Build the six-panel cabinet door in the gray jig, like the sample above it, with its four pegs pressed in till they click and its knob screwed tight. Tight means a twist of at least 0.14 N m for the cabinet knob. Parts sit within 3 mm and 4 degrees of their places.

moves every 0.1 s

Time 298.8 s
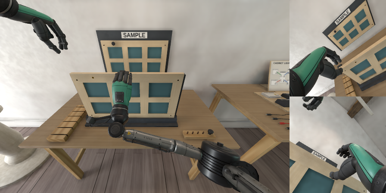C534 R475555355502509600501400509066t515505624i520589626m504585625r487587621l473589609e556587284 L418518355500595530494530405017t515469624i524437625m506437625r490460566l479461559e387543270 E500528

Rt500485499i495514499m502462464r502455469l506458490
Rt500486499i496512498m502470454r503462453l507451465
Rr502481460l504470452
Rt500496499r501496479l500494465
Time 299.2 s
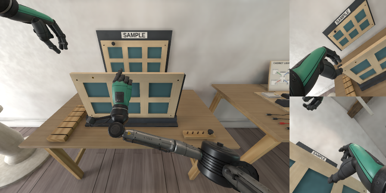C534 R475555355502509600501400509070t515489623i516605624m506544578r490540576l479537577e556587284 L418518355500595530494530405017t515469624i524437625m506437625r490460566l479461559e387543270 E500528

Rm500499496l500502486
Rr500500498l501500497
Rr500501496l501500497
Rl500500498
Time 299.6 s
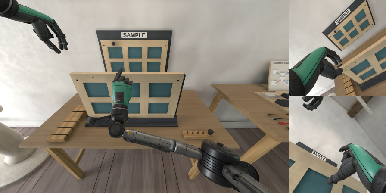C534 R475555355502509600501400509071t515488623i516605624m506543575r490540568l479539562e556587284 L418518355500595530494530405017t515469624i524437625m506437625r490460566l479461559e387543270 E500528

Rr500500498
Rl500500499
hold
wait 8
R509507500496500500500t500510502i499491502
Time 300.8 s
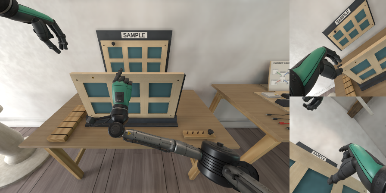C534 R475555355502510599501400510071t515488623i516605624m506543574r490540566l479539560e556587284 L418518355500595530494530405017t515469624i524437625m506437625r490460566l479461559e387543270 E500528

R520514499491500500500t500516502i499486502
R532521499487500500500t500516501i500485501
R539527499483500500500t500511500i500490500
R542529499482500500500t500510500i500491500e538506486
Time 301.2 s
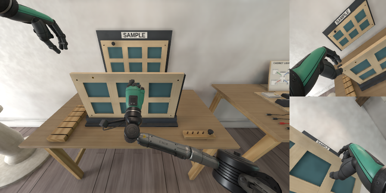C534 R489567354502531595501405531044t515506625i515587626m506543574r490540566l479539560e567592279 L418518355500595530494530405017t515469624i524437625m506437625r490460566l479461559e387543270 E500528

R541529499482500500500t500513500i500489500e538502486
R541529499482500500500t500512500i500490500e537501484
R541529499482500500500t500510500i500490500e536499483
R542529500482500500500t500509500i500488500e535496483
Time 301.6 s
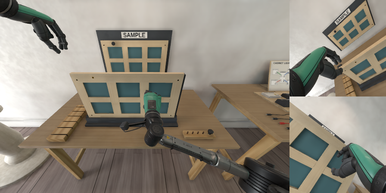C534 R508580353501555583501417555024t515520625i515575626m506543574r490540566l479539560e584592272 L418518355500595530494530405017t515469624i524437625m506437625r490460566l479461559e387543270 E500528

R542529500482500500500t500509500i500494500e534493483
R541529500482500500500t500503500i500494500e533490483
R541529500482500500500i500497499e532486483
R541529500482500500500t501505498i501491498m500501499r500500499l500500499e530484484
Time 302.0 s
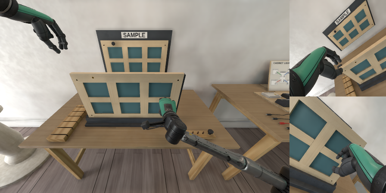C534 R526594353501576565501435576015t515525625i515567625m506543574r490540566l479539560e599588265 L418518355500595530494530405017t515469624i524437625m506437625r490460566l479461559e387543270 E500528

R541530500481500500500t500502500i500498500m500501500l501500500e528483484
R542530501481500500500t500504499i500496499l500500499e526481485
R542529501482500500500t501508498i501492498m500500498r500501498l500500498e523480487
R541530501482500500500t500499500i500502500m500500501r500500501l500500501e520481488
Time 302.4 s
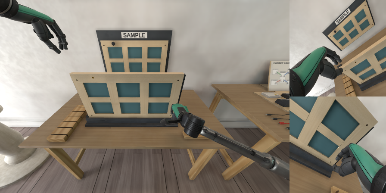C534 R544608352501591542501458591004t516532623i516560624m506544573r490540565l479539558e611579258 L418518355500595530494530405017t515469624i524437625m506437625r490460566l479461559e387542270 E500528

R541529501482500500500i499505501m500500501r500500501l500500501
R542529501482500500500
R541531501482500500500
R539531501483500500500
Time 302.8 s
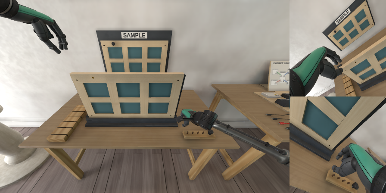C534 R562622352501599516501484599013t515527624i515566625m506544574r490540566l479539559e616573254 L418518355500595530494530405017t515469624i524437625m506437625r490460566l479461559e387543270 E500528

R536531501484500500500
R528530501488500500500
R518528500492500501500
R509523499496500500500
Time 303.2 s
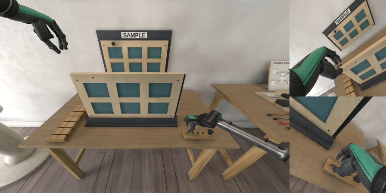C534 R572634351500600501501499600013t515527624i515566625m506544575r490540566l479539559e616573254 L418518355500595530494530405017t515469624i524437625m506437625r490460566l479461559e387543270 E500528

R503515499
R500507499500500500500
hold
hold
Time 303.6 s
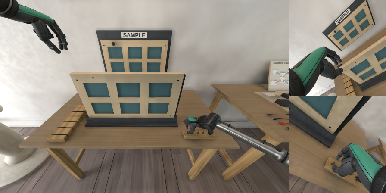C534 R573638351500600500501500600013t515527624i515566625m506544575r490540566l479539559e616574254 L418518355500595530494530405017t515469624i524437625m506437625r490460566l479461559e387543270 E500528

R500505501
R501511501500500499500t500502500i500498500
R501513501t500505500i500496500
R502512501501500499500
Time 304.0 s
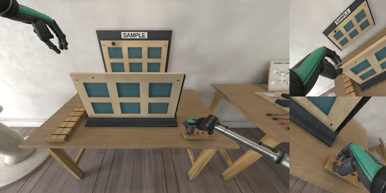C534 R574642352501600500501500600008t515530624i515563625m506544574r490540566l479539559e615576255 L418518355500595530494530405017t515469624i524437625m506437625r490460566l479461559e387543270 E500528

R501507500t500504500i500496500
Rt500503500i500496500
Rt500503500i501496500
Rt500503500i501496500
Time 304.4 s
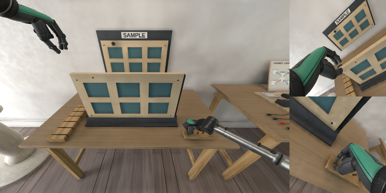C534 R574644352501600500500500600002t515534624i516559625m506544574r490540566l479539559e614576255 L418518355500595530494530405017t515469624i524437625m506437625r490460566l479461559e387543270 E500528

Rt500503500i501496500
Rt500504500i500496500
Ri500496500
Rt499500500i500498500
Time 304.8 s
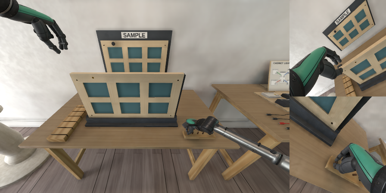C534 R574644352501600500500500600000t515536624i516556626m506544574r490540566l479539559e614576255 L418518355500595530494530405017t515469624i524437625m506437625r490460566l479461559e387543270 E500528

Rt500503499i501496498m500500498r500500499l500500499
R500496500m500500497r500500497l500500498
R500490499t501506499i501495499m500500497l501500497e504493501
R500483500i500496499m500500497r500500497
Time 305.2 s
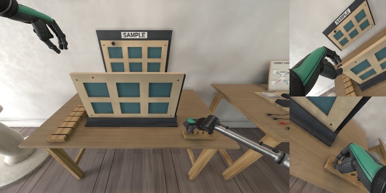C534 R574642351501600500501500600000t515537624i517555625m506544572r490540564l479539558e615575255 L418518355500595530494530405017t515469624i524437625m506437625r490460566l479461559e387542270 E500528

R500479500m500500497l500501498
R500473500i500495498r500501498
R500470500499498499500
R498474498498490494500
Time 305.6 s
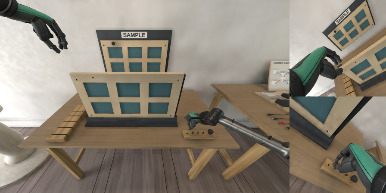C534 R574629351503600500498500600000t515537625i516555625m506544569r490541561l478540556e617571255 L418518355500595530494530405017t515469624i524437625m506437625r490460566l479461559e387542270 E500528

R496480498497482489500
R495486497495477486500
R494489496495474484500
R494490495495473483500
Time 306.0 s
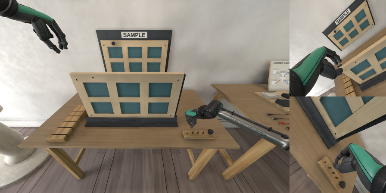C534 R572623350526597499464511593000t515537625i516555625m506544569r490541561l478540556e617568258 L418518355500595530494530405017t515469624i524437625m506437625r490460566l479461559e387542270 E500528

R494491495495472483500
R494492495494472483500
R495492495494473482500
R495492496495473482500
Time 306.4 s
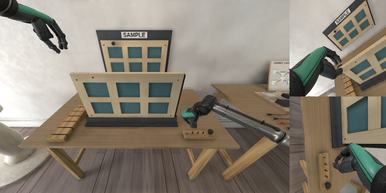C534 R571619348550586506436532569000t515537625i516555625m506544569r490541561l478540556e615566263 L418518355500595530494530405017t515469624i524437625m506437625r490460566l479461559e387542270 E500528

R496492497495472483500
R496492498495472483500e495493510
R497494499496473482500e495493510
R499495502497473482500
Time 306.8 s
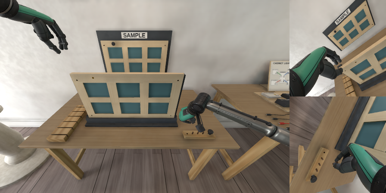C534 R570616348565572525425555537000t515537625i516555625m506544569r490541561l478540556e612564267 L418518355500595530494530405017t515469624i524437625m506437625r490460566l479461559e387543270 E500528

R500496504496473482500
R501497509497473482500
R502499513498473481500
R504501517499473481500
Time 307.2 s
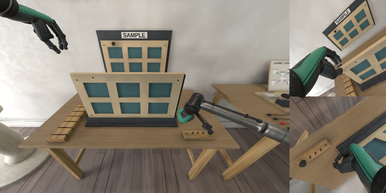C534 R571615354567554550435576504000t515537625i516555625m506544569r490541561l478540556e610563271 L418518355500595530494530405017t515469624i524437625m506437625r490460566l479461559e387543270 E500528

R505503521499474481500
R503506521500474480500
R500509518500475479500
R496511514500476477500
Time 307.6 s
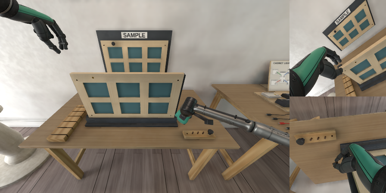C534 R571617363557535574465592484000t515537625i516555625m506544569r490541561l478540556e606563275 L418518355500595530494530405017t515469624i524437625m506437625r490460566l479461559e387543270 E500528

R492512509500477476500
R488513504500478476500
R485514500501479475500e489503509
R483515497501480474500
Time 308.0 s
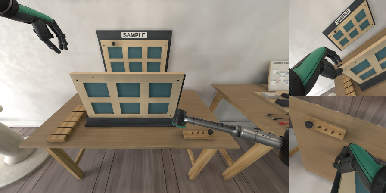C534 R565622366539516591508597479000t515537625i516555625m506544569r490541561l478540556e602565278 L418518355500595530494530405017t515469624i524437625m506437625r490460566l479461559e387542270 E500528

R481516495501481473500
R480517493501482473500
R479516492501482474500
R480515492501483475500
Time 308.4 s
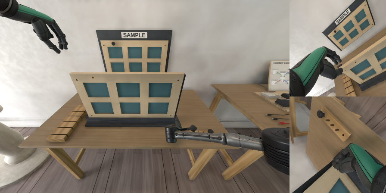C534 R555629363516504599551586489000t515537625i516555625m506544569r490541561l478540556e595568282 L418518355500595530494530405017t515469624i524437625m506437625r490460566l479461559e387542270 E500528

R482513494501485478500
R487510502501489483500
R491507511501492488500
R495504513500496494500
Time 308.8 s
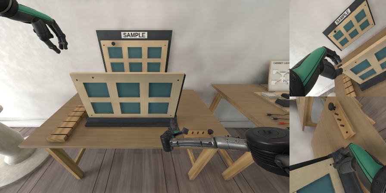C534 R549633365501500600570571499000t515537625i516555625m506544569r490541561l478540556e589571285 L418518355500595530494530405017t515469624i524437625m506437625r490460566l479461559e387542270 E500528

R498501510
R500499505500500500500
R500499502
hold
hold
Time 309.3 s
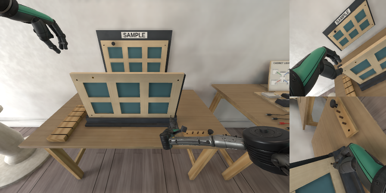C534 R549633367501500600571571499000t515537625i516555625m506544569r490541561l478540556e587571286 L418518355500595530494530405017t515469624i524437625m506437625r490460566l479461559e387542270 E500528

hold
R501500501
R502500503500499500500
R502500504
R502499505499499500500
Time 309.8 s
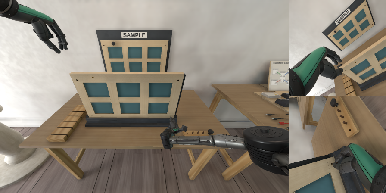C534 R550633369500500600571571500000t515537625i516555625m506544569r490541561l478540556e587571286 L418518355500595530494530405017t515469624i524437625m506437625r490460566l479461559e387542270 E500528

R501499505
R501500504
R500500504
R500500504
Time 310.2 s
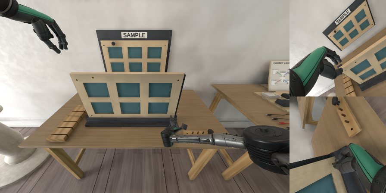C534 R550633370499501600571571500000t515537625i516555625m506544569r490541561l478540556e587571286 L418518355500595530494530405017t515469624i524437625m506437625r490460566l479461559e387542270 E500528

R500500504
R500500505
R500499505
R500499504
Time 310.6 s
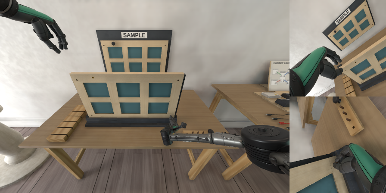C534 R550633373499501600571571500000t515537625i516555625m506544569r490541561l478540556e586571286 L418518355500595530494530405017t515469624i524437625m506437625r490460566l479461559e387542270 E500528

R500500503
R500500502
hold
hold
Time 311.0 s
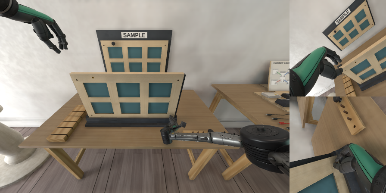C534 R550633374499501600571571500000t515537625i516555625m506544569r490541561l478540556e585571287 L418518355500595530494530405017t515469624i524437625m506437625r490460566l479461559e387542270 E500528

Ri500497499m500500499r500500499l500500499
Rt500502500i500499500
Rt500499500i500501500m500500501r500500501l500500501
Rm500500501r500500501l500500501
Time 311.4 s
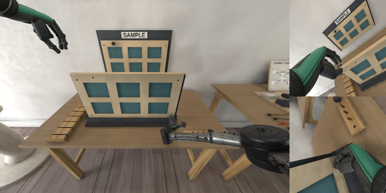C534 R550633374499501600571571500000t515536625i516556626m506544569r490541561l478540555e585571287 L418518355500595530494530405017t515469624i524437625m506437625r490460566l479461559e387542270 E500528

Rt500498500i500501500
Rt500497500i499502500
Rt500495500i499505500
Rt500495500i499506500m500500502r500500502l500500501
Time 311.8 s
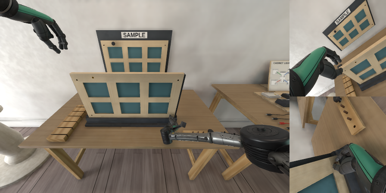C534 R550633374499501600571571500003t515533625i516558626m506544569r490541561l478540556e585571287 L418518355500595530494530405017t515469624i524437625m506437625r490460566l479461559e387542270 E500528

Ri499505500m500499503l501499502
Rm500499503r500499503l501499503
Ri500502500m500500502r500500502
Rm500500502r500500502
Rl500500501
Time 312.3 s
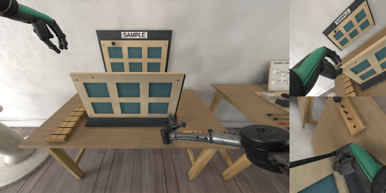C534 R550633374499501600571571500008t515530625i515563625m506544574r490540565l479539559e585571287 L418518355500595530494530405017t515469624i524437625m506437625r490460566l479461559e387542270 E500528

R500500496
R500499492
R498497489
R495494489
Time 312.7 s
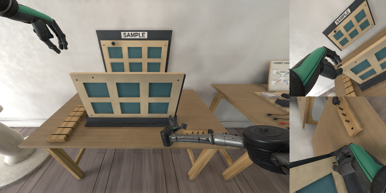C534 R549632370499501600570571500008t515530625i515563625m506544574r490541566l479539559e587571286 L418518355500595530494530405017t515469624i524437625m506437625r490460566l479461559e387542270 E500528

R492493495e498496503
R492493502e494496505
R494495507
R498497510
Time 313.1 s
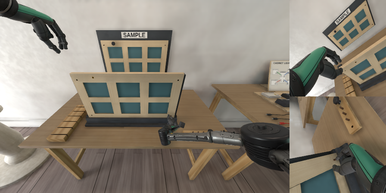C534 R547630371500501600571571499008t515530625i516562625m506544574r490541566l479539559e585569287 L418518355500595530494530405017t515469624i524437625m506437625r490460566l479461559e387542270 E500528

R500499509
R499499509
R499499509i499503501
Ri499504501
R499499508501499500500
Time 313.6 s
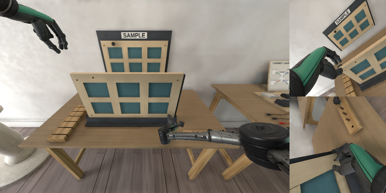C534 R547630372500502600571571499007t515530625i516560624m506543574r490541566l479539559e585570288 L418518355500595530494530405017t515469624i524437625m506437625r490460566l479461559e387543271 E500528

Ri498506502
hold
Ri498507502
Ri498508502
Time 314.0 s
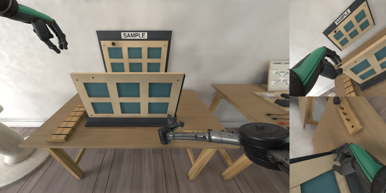C534 R547630372500502600571571499007t515530625i516560625m506543574r490541566l479539559e584570288 L418518355500595530494530405017t515469624i524437625m506437625r490460566l479461559e387543271 E500528

R499499499
R500499486501500500500i498509502
R502500476500505505500t500498499i499506500
R505498471500511511500i500500499
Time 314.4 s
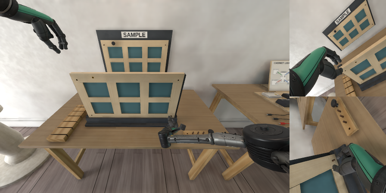C534 R547630366503502600569573497012t515529625i514569627m506544574r490541566l479539559e587570286 L418518355500596530494530405017t515469624i524437625m506437625r490460566l479461559e387542270 E500528

R507496475501516516500i501498499
R509495481501521520500t500499500
R510496486501523522500
R510497488501524521500i500499500
